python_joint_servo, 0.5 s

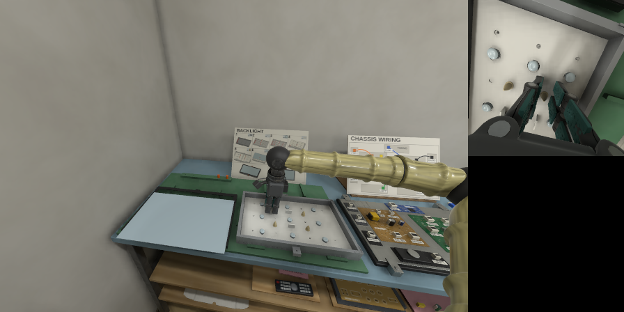R joints 108 59 78 124 -81 -88 -10, 601 -233 53, 0 0 -100, 96 -28 0, 22. Torso joints 486. Base. Head -8 27. Camera 141 -13 544, 88 -12 -46, -13 -99 0
arm.servo_j([1.878, 1.028, 1.366, 2.167, -1.412, -1.531, -0.172])
arm.gripper.move(0.022)
torso.move(0.486)
base.move(0.000, 0.000, 0.000)
head.move(-0.135, 0.477)

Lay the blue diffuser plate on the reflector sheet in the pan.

arm.servo_j([1.912, 0.891, 1.404, 2.084, -1.342, -1.560, -0.027])
torso.move(0.485)
